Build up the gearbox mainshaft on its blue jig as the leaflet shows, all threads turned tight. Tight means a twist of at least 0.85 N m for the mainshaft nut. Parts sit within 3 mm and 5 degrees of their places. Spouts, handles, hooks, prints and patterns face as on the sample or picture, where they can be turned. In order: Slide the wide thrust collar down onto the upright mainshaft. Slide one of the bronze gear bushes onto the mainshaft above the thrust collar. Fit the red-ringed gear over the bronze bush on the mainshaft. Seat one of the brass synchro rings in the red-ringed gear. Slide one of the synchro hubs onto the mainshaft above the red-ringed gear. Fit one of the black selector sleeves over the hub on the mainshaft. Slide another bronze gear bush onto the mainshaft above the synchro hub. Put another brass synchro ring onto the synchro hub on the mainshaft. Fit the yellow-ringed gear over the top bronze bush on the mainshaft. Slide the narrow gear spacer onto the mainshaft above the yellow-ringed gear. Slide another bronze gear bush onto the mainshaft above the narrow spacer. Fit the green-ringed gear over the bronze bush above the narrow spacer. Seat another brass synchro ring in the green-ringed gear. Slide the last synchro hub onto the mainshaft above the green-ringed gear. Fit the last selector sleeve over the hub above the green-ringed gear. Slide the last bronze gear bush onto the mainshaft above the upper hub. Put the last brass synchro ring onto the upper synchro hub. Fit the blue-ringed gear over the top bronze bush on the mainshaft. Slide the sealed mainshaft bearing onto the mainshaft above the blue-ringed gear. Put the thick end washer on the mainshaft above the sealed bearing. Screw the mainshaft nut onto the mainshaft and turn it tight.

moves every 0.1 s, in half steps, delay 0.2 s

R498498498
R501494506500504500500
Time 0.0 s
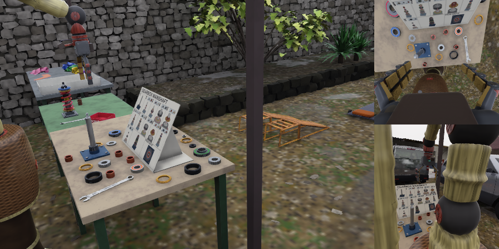C520 R387566584501600500544500410132e294456557

R506488522500510502500
R513478544502520502500
R521472564501530504500
R525466575501538504500
R528464582501540504500
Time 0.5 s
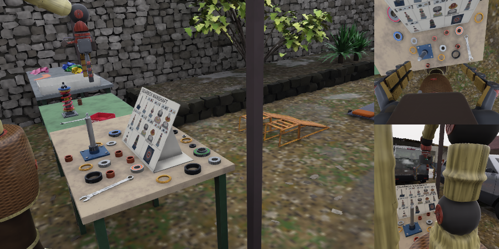C520 R389563591500600500535501406132e296456558

R527462585503540505500
R527464585503540505500
R529462584503540505500
R529464584503540505500
R529462584503540505500
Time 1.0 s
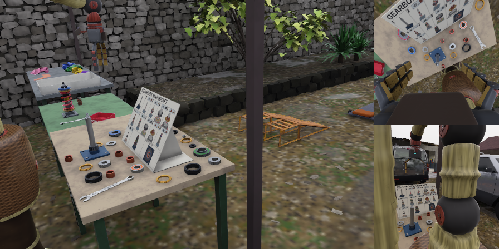C520 R396555612495600502500502400132e306459566

R527464583503540505500
R527462583505540505500
R527462583503542505500
R529462584503542505500
R529464584503540505500
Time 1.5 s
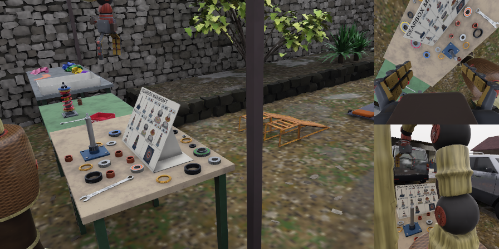C520 R403546635492599506464503407132e317464576

R529464584503540505500
R527462583503540505500
R526462581503540505500
R527466575503538505500
R522472562503530503500
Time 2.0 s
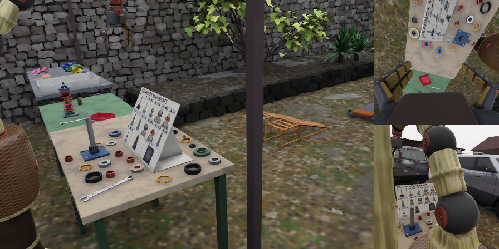C520 R410537657490599510433501425132e329474589

R517478545503522503500
R507484524504514501500
hold
hold
hold
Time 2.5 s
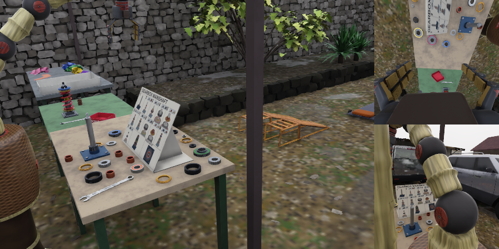C520 R415532671490599514419500442132e339485599

hold
hold
hold
R499494494
hold
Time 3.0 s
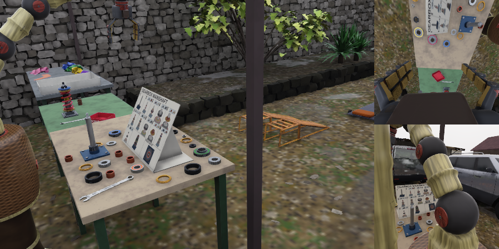C520 R415532670490598514419500441132e338485599

R497494493
hold
hold
R497500495500498500460
R490514488500494500460
R484532480500490500460
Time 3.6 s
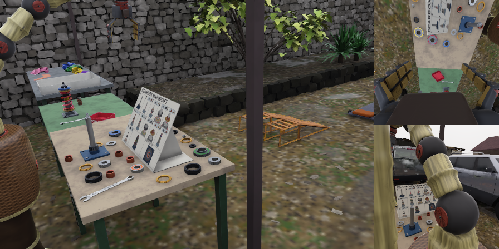C520 R415531670490598514419500441132e338484598

R472558469500482500500
R465576462500476500500
R460590457500472500460
R461594455500470498460
R461598455500470498463
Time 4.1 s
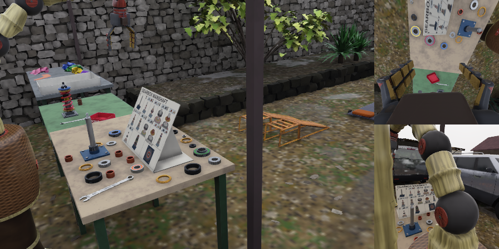C520 R410543665488598513427500432118e333479594

R461596455498470500500
R461596455498470500500
R461596455500470500500
R459596454500470500500
R459596454500470500500
